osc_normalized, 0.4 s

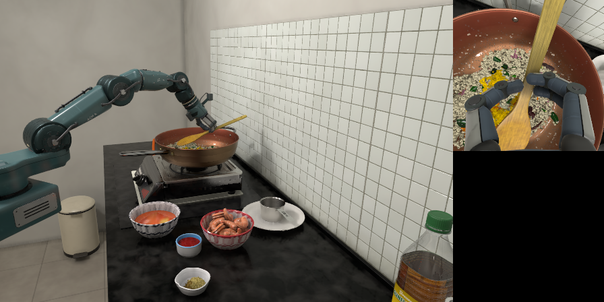R 711 -258 216, 43 -37 -82, -44 -88 17, 7, tips 0 -13 109, 10 4 108, -10 12 109. Camera -405 -855 536, 86 41 -30, 43 -90 0

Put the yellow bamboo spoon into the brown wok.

[0.052, 0.024, -0.179, 0.000, 0.000, 0.000, 0.94, 0.000, 0.000, 0.000, 0.000, 0.000, 0.000, 0.000, 0.000, 0.000]
